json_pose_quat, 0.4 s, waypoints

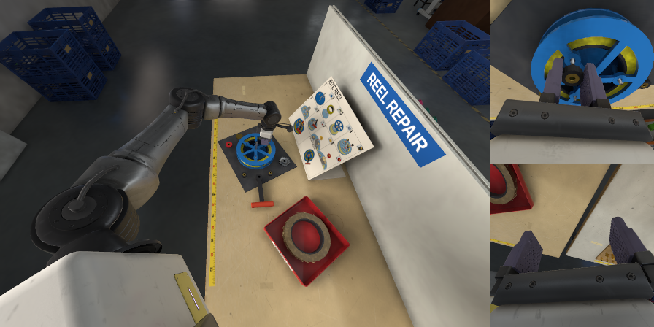R 400 -340 361, 0 0 -100, 0 -100 0, 94. L 591 393 87, 0 0 -100, -80 -59 0, 27. Head 52 60. Camera 200 53 741, 30 39 -87, 79 -61 0
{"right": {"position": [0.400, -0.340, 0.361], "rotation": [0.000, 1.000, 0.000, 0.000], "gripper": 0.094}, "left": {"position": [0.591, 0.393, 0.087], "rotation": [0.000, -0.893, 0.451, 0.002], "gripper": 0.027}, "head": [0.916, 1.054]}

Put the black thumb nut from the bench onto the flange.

{"left": {"position": [0.592, 0.393, 0.082], "rotation": [0.000, -0.892, 0.451, 0.002], "gripper": 0.000}, "head": [0.913, 1.053]}
